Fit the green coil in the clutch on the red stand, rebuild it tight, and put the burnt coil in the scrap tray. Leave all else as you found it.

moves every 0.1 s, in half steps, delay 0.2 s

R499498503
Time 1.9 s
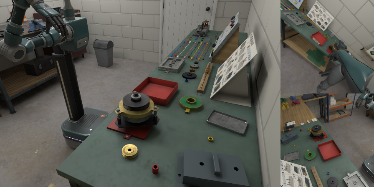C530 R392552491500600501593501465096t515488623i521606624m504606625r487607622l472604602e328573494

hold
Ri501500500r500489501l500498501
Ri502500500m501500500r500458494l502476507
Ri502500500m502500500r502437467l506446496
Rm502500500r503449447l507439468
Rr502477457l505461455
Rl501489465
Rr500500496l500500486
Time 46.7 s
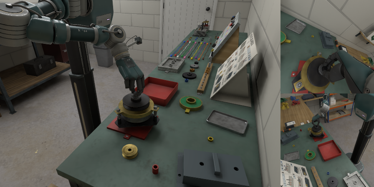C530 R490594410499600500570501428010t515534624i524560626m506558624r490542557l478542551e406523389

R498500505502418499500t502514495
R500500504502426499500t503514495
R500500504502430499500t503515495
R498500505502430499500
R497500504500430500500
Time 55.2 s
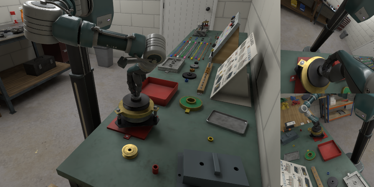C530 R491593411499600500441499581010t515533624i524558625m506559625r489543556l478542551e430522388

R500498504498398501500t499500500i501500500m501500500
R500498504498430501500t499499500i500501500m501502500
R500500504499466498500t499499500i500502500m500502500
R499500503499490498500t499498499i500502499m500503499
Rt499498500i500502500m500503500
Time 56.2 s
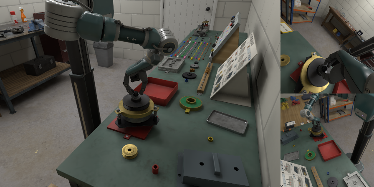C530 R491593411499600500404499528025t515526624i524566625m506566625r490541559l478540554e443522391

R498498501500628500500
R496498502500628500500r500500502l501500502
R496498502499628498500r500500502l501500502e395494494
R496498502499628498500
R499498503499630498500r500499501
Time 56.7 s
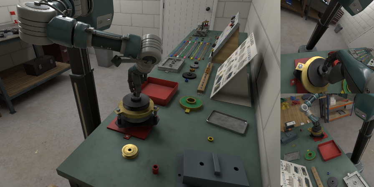C530 R491593411499600500477500597025t515527624i524567625m506566625r490541564l478540558e426523388

R497498504500624500500l500499501
R497498504500612500500
R497498504499600498500
R500500504499590498500
R498500505499580498500
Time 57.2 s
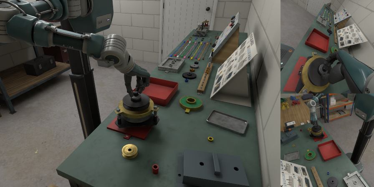C530 R490593410498600500572501569025t515527624i524567625m506566625r490540566l478539559e400521390

R498500505500572500500l501500500
R498498505500570500500
R500498504500572500500
R498500505500572500500
R500500504499572498500
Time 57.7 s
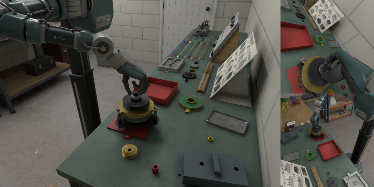C530 R490593410499600500599501510025t515527624i524567625m506566625r490540566l479539559e390520393

R502498504497580499500
R501498502497590499500e551506482
R502498504500600500500t500504500i499497500m500497500
R502498504500612500500t500505500i499495500m500496500
R502500504500622500500t500505500m500496500e632518482
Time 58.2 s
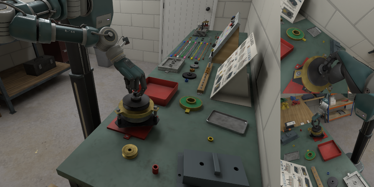C530 R490593411499600500583500444025t515527624i524567625m506566625r490540566l479539559e395521392

R502500504498628501500t500505500i500495500m500496500
R501498502499626503500t500504500i500495500m500496500
R498498505499610503500t500499500i500495500m500496500
R498498505499586503500t500503499i500499499m500498499
R496500506499550503500t502511497i499497499m500496498r500500498l500500498
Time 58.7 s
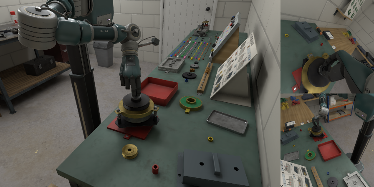C530 R491593411501600500494500400013t515532625i524560626m506561626r490540566l479539559e425526388

Rt502517494i499494497m500494497r500500497
R497498504t502515496l501500497
Rt502511497i499493498m499495498r500500497l501501497
Rr500500497
R498498501500482500500l500501498e488488497
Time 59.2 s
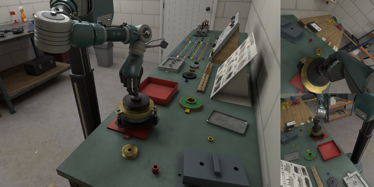C530 R491593411500600499465499406010t515535624i524560625m507559625r490540563l479539557e434530390

R498500501500452500500m500497499r500500497l500500498
R498500501502418499500
R498498501502392499500t501512496i498492497r500501497l500501498
R498498501500378500500l500501498
R499498503499372498500t501514495m500497498r500501498
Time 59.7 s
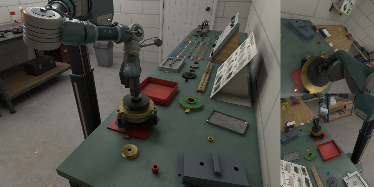C530 R490593411500600501503501400010t515534624i524560626m506558624r490540559l479540553e427527389

R499498503499378498500t501516494i499491497m500496498r500501499l500501499
R499498503499388498500t501517494i499490497r500501499l500501499
R499498503499398498500r500501499
R499498503502410499500t501515495m500495498r500501499
R501498502502422499500
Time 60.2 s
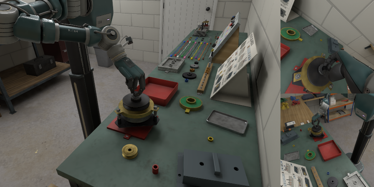C530 R490593411499600499587501450009t515535624i524561625m506558624r490542557l478542551e398522391

R501498502502428499500
R499498503502430499500
R499498503502428499500
R501498502502428499500
R499498503499428498500
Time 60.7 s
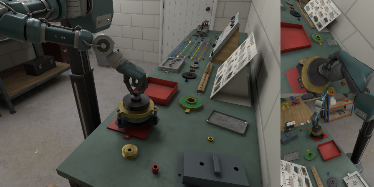C530 R490593410498600500599501514009t514535624i525560626m506559624r490542556l478542551e389520393

R500498504499420498500
R500498504500412500500e556502482
R500498504502402499500t503510497i498491497m500497499r499501499
R500498504502390499500t503511497m500496499e589502481
R501500506500378500500t503513496i497490496m500495498
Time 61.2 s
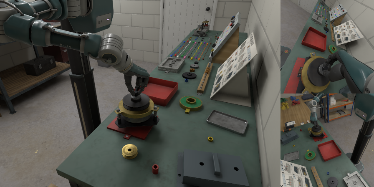C530 R490593410499600500567501574009t514535624i525560626m506559625r490542556l478542551e397521391

R501498506500372500500t503512496m500496498
R498498505500370500500i498491497m500497499e613504498
R498498505500370500500t502514496m500497499
R498498505498372501500t503516495i499490497
R498498505498372501500t503517494m500496498e587498513
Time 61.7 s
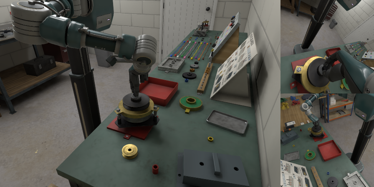C530 R491593410500600501469499595010t515534624i523560625m506558624r489543555l478542551e422522388

R497500504498376501500i498490496
R497498504498390501500
R497498504500414500500e533492508
R497500504499452498500
hold
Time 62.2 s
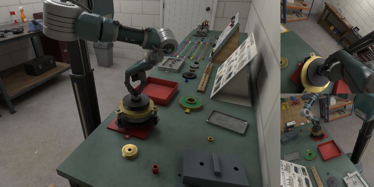C530 R491593411499600500403499523009t515535624i524560625m506558624r489543555l478542551e441522391

R499500503498498501500t501510497i498491497m500498499
Rt502511496
Rt502511497
Rt502510497
Rt501505499i499496499m500499500
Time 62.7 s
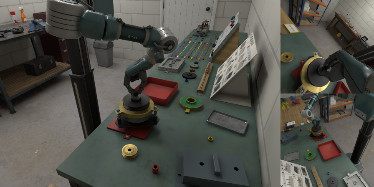C530 R491593411499600500400499509010t515534624i524560625m506558624r489543555l478542551e444521391

Rt500501500i500501500m500501500
Rt500499500
Rt500499500i500502500m500502500
Rt500498500i500502500m500503500
Rt500497500i500503500m500504500
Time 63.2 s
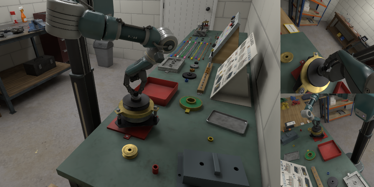C530 R491593411499600500400499509013t515532625i524562625m506559624r489543555l478542551e444521391

Rt500494500i500505500m500506501r500499502l500499501
Rm500505501r500498506l501498505
Rm500504501r500499504l501498504
Rm500502500r500499507l501499506
hold
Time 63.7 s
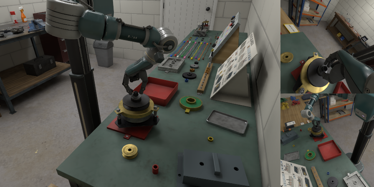C530 R491593411499600500400499509025t515527625i524567625m506566625r490541559l478540554e444521391

Rr500499505l500499504
Rr500500502l500500502
hold
Rl501500500
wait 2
R498496501500518500500
R498492501500538500500
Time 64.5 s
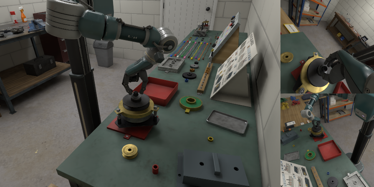C530 R491593411499600500400499509027t515526625i524568625m506567625r490541566l479539559e444521391

R498488501499564498500
R499486503499580498500
R497484504500590500500e453498490
R497484504500592500500e448494490
R498486501500592500500
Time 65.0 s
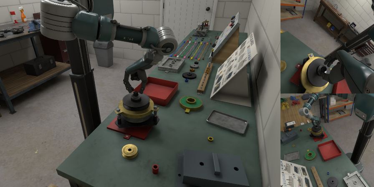C530 R491591411500600499411500546027t515526625i524568625m506568625r490541566l479539559e439521390

R496490502500592500500
R496492500500592500500
R493494499500592500500
R492496497500590500500
R490498498500588500500e413492505
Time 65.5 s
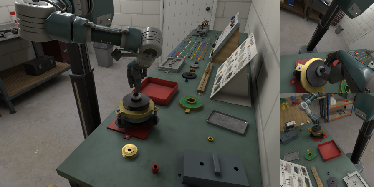C530 R490588410499600500471500596027t515526625i524568625m506568625r490541566l479539559e424521388

R493498499499574498500
R496498500499554498500
R498500501500530500500
R499500503
hold
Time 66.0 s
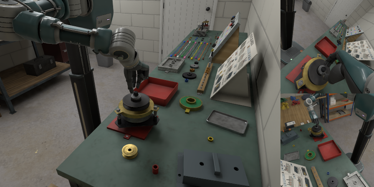C530 R489588409499600500537500593027t515526625i524568625m506568625r490541566l479539559e405520389

hold
hold
Rt500498500i500504500m500501500
Rt500484502i501520500m500511501r500499505l500500502
Rt497463498i500542494m499532498r499509529l501499515
Rt498450488i498549486m498548490r495546548l497519540
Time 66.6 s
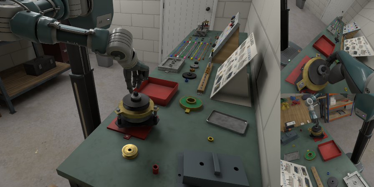C530 R489588409499600500542500591027t515526625i524568625m506568625r490541566l479539559e404520389

Rt499456482i497540482m498548483r495577537l492561539
Rt500473484i497523486r499574511l489581511
Rt502487490i499510493m499515491r501544493l493566484
Rr502517493l499527483
Rt502498497r501510494l501509491
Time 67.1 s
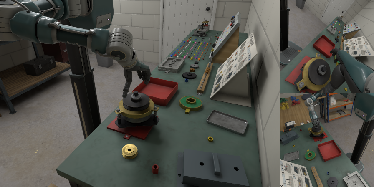C530 R489588409499600500542500591096t512470612i521626609m505625612r485609615l471594605e404520389

R499516503t501505505i500495504m500496504r500499503l502497503
R499546503t500505504r500497503l501498502
R499566503t500504504i500496504m500495504r500495504l501497504
R499564503t500504503i500497503m500495504r500496503l501498502
R499550503i500496504m500496504l501498502
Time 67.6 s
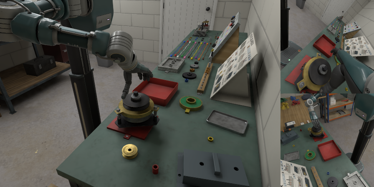C530 R489592409499600500542500591096t515467610i521626610m504627612r487625610l471620589e405521389

R499536503499500498500t500503502i500496503
R500520504i500499500m500499500
Rt500502501i500498501m500498500
R499500503t500499500i500499501m500499500
Rt500501501i500500501
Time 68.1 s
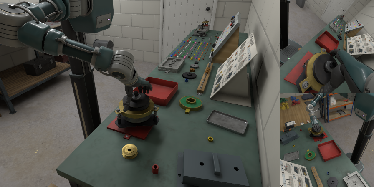C530 R489604409499600500542500591096t515472614i521621614m504621616r487621613l472618591e408524389

Rt500505502i500498501m500498501r500494504l500495505
Rt500504502i500495503m500496503r500495504l500497503
Rt500505503i500494504r500495503l500496503
Rm500496503r500495503l500495504
Ri500496503m500496503r500495503l500494504
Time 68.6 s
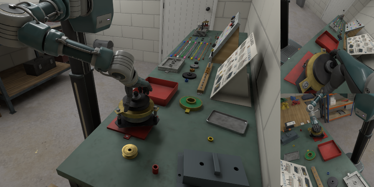C530 R489604409499600500542500591096t515476616i521618616m504619617r488617616l472615595e408524389

Rt500502501i500501500m500496503r500496503l500492505
Rt500502501i500501499m500495503r500495503l500493504
Rt500503502m500500499r500495503l500495503
Rt500503502m500501499r500494502l499495503
Rt500505503m500501499r500499500l499495502
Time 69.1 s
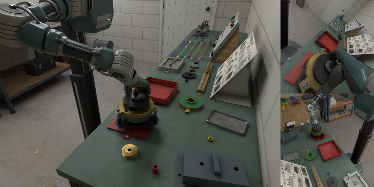C530 R489604409499600500542500591096t515480618i521616619m504614622r488611620l473601604e408524389

Rt500505503l500496502
Rt500505503
Rt500506502l500495502
Rt500505502l500496501
Rl500496501
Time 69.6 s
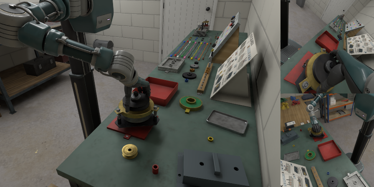C530 R489604409499600500542500591096t515486622i521616618m504615620r487610620l472594607e408524389

Rl500494501
Rt500501500i500499500m500499500r501500500l500517491
Rt500504501i500497501m500498500
Rt500509502i500495502m500497501
Rt500509502m500497501r500499500
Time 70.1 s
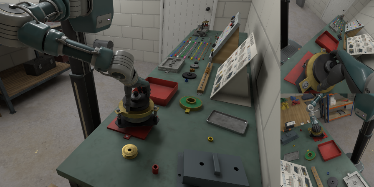C530 R489604409499600500542500591096t515490624i521616618m504615620r487610620l472592608e408524389

Rt500510502i500494503m500494502r500497501l500500501
Rm500494502l500498502
Ri500494503
hold
Rm500495502r501497501
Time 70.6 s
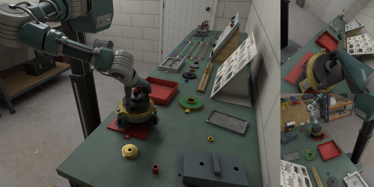C530 R489604409499600500542500591096t515493624i521614619m504613621r487610620l472607600e408524389

Rt500514503i499493503m500494502
Rt500526503i499487504m500491502r501495501
Rt500537502i499483505m500488502r501494502
Rt500537502i499482505
hold
Rm501487502r501493502
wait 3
R499496503
R499492503
R499484503
R499476503
R500470504
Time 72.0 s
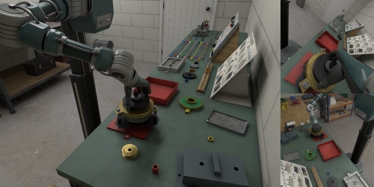C530 R489603409499600500542500591096t515494625i521613620m504613622r487609621l472605602e407524389

R498470505
R499470503
R499470503t499537501i499483505m501488502r502492502
R499472503
R497476504
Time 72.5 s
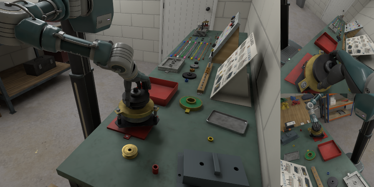C530 R489598409499600500542500591096t516494625i521613620m504613622r487609621l472605602e406523389

R500480504
R500488504
hold
hold
hold
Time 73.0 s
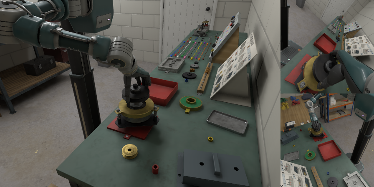C530 R489594409499600500542500591096t516495625i521613620m504613622r487609621l472605602e405522389

R486494489500502500500
R472494474500506500500
R453494454500508500500t498536501
R441496444500510500500
R435496436499512498500
R434496434500512500500
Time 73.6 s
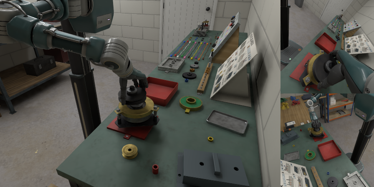C530 R484594404499600500545500589096t516495625i521613620m504613622r487609621l472605602e400521390

R436498438500512500500
R439504439498512501500
R441516444498514501500
R448528448498514501500
R454546456500512500500
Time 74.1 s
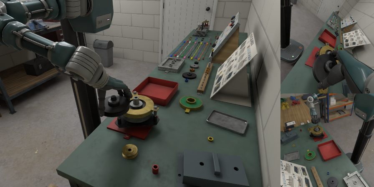C530 R468595388499600500554500584096t515495625i521613620m504613622r487609621l472605602e388519394

R458558460500512500500
R464568467498512501500
R468572471498512501500t498536501i498484504r502491502
R477578480498510501500
R485578487497510499500
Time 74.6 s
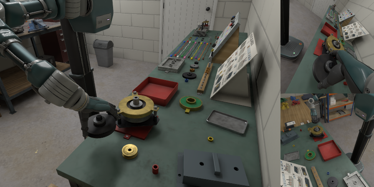C530 R457608376499600500563501578096t515495625i521613620m504613622r487609621l472605602e386520395

R492566497
R496548500500504500500e530514490
R499528503500502500500e527512491
R501516502e522506491
R498510505
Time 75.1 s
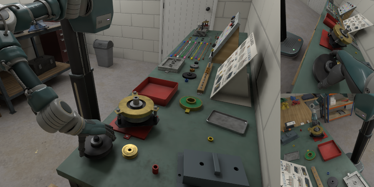C530 R453627372498600500568502573096t515495625i521613619m504613622r487609621l472605602e393524392

R500506504
hold
R499498503
hold
hold
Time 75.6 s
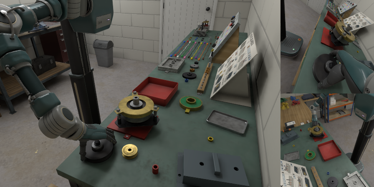C530 R453630372499600499568501573096t515495625i521613619m504613622r487609621l472605602e396525391

R499500503t498527502i499488504m501491502r502493502
Rt499509502i500496502m500497501r501498501
Rt500499500i500501500m500501500r500501500
Ri500501499m500501499r500501499l500502499
Rt501500500i500501498m500502498r500502499l500503498
Rt500499500i500502498m500502498r500502498l500503498
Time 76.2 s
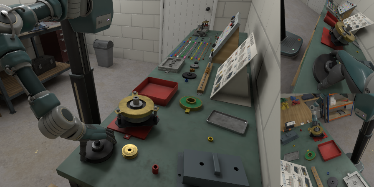C530 R453630372499600500568501573096t515492624i521614619m504614622r487610621l472605602e397525391

Rt500496499i499506496m500505496r500505497l500505496
Rt500484492i499513491m500510493r501508494l500509493
Rt500482490i500510493m500507494r501508494
Rt499487492i500504497m500502498
Ri500498501m500498501l499504497
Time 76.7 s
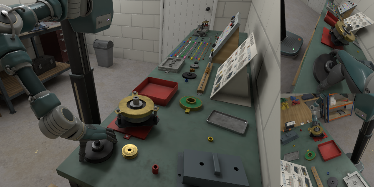C530 R453631372498600499568502573096t515486622i521622614m504621617r487616617l473610598e397525391

Rt500499499i500496503m500497503
Ri500496503m500498502
Ri500496504
hold
hold
